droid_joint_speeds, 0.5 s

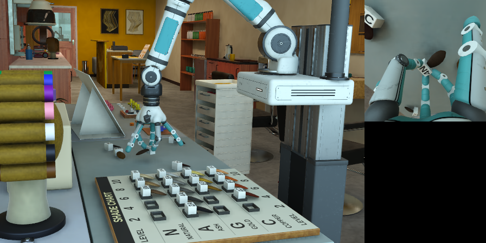R joints 10 40 120 0 19 59, 485 -77 51, 0 0 -100, 35 -94 0, 27, tips 0 -21 145, 104 -34 137, 12 18 145, -12 18 145, -105 -34 136. Torso joints 835. Base. Camera 684 1479 433, -19 -96 -18, -98 19 2

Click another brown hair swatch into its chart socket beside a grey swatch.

[-0.48, -0.14, 0.00, -0.01, 0.13, -0.71, 0.92, 0.000, 0.000, 0.000, -0.011, 0.004, 0.005, 0.001, -0.002, -0.002, 0.000, 0.000, 0.000, 0.020, 0.006, 0.012, 0.000, 0.000, 0.000, 0.000]
